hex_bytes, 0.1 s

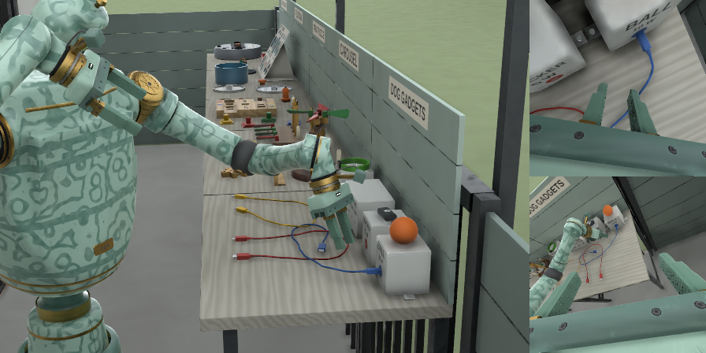R -233 271 1244, 75 61 24, 6 31 -95, 110. L 164 635 1493, 30 93 -21, -60 1 -80, 30. Camera 712, -1 31 95, 100 2 0

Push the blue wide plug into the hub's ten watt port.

80080080080080080000078B7AB7D27977F18D5BAD
